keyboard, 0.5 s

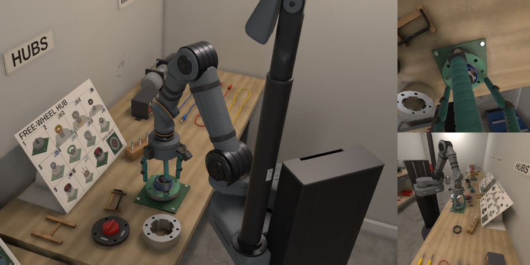R -59 968 1142, 0 100 0, -21 0 98, 114. Base. Camera 1013, 4 55 84, 100 -7 0

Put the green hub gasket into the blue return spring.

> z10
